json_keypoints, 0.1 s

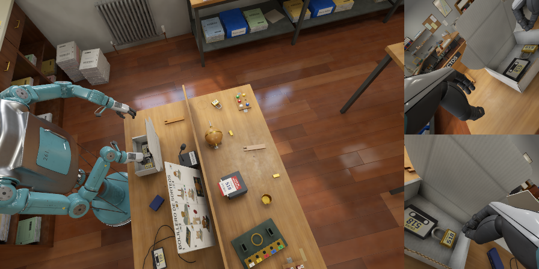R 471 -70 122, 0 0 -100, 99 -16 0, 0, tips 15 45 123, 25 47 124, 5 49 124. L 437 231 168, 0 0 -100, -97 23 0, 45, tips 15 -17 124, 21 -77 125, 4 -77 125. Base. Camera 815 -608 1311, 3 46 -89, 97 -24 -10
{"right": {"points": [471.4, -69.9, 242.3, 461.2, -68.5, 122.3, 480.9, -71.7, 122.3], "thumb": [14.8, 45.1, 122.9], "index": [25.3, 46.8, 124.1], "middle": [4.5, 49.4, 124.3]}, "left": {"points": [437.5, 231.2, 287.6, 405.7, 238.7, 167.7, 468.9, 223.6, 167.5], "thumb": [15.1, -16.9, 124.3], "index": [20.9, -77.1, 125.3], "middle": [4.3, -76.6, 125.2]}, "base": [0.0, 0.0, 0.000]}

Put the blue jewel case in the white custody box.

{"right": {"points": [471.0, -71.9, 242.3, 460.9, -70.4, 122.3, 480.6, -73.8, 122.3], "thumb": [14.8, 41.0, 123.9], "index": [21.3, 51.8, 126.1], "middle": [3.5, 53.4, 126.3]}, "left": {"points": [437.5, 231.2, 287.6, 405.9, 238.6, 167.7, 468.6, 223.6, 167.6], "thumb": [14.7, -17.0, 124.7], "index": [20.9, -76.4, 125.9], "middle": [4.3, -76.5, 125.2]}, "base": [0.0, 0.1, 0.000]}
